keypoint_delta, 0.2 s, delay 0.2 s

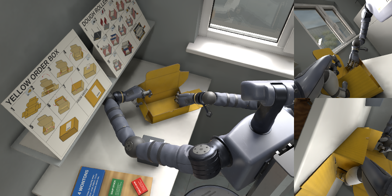R 195 1262 1080, -20 54 82, -92 18 -35, 0, tips 13 39 124, 20 52 126, 5 50 123, -13 46 122, -27 49 109. L -3 1163 980, 59 77 23, -72 64 -28, 30, tips 15 -16 107, 16 -79 107, 6 -44 74, -10 -40 66, -21 -39 60. Base. Camera 1286, 0 76 65, 100 0 0

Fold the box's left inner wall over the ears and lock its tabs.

R501522501501493504501494505t506534482i499478490m500496498r501496498l500500500 L524505513493504497501501500t501502500i500500500m500500500l500500500 B500500500
